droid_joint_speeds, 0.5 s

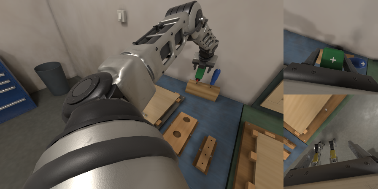R joints 100 47 -85 118 -78 98 -108, 370 -161 1035, 0 0 -100, 0 -100 0, 110. L joints -65 146 0 47 150 -32 24, 617 580 970, 45 35 -82, 62 -78 0, 68. Torso joints 406. Base. Head 72 39. Camera 67 82 1291, 24 74 -63, 95 -31 0

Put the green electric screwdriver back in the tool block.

[0.00, 0.00, 0.00, 0.00, 0.00, 0.00, 0.00, 0.00, 0.60, -0.11, 0.02, 0.65, -0.75, -0.05, 0.56, 0.32, 0.002, 0.000, 0.000, 0.000, 0.00, 0.00]
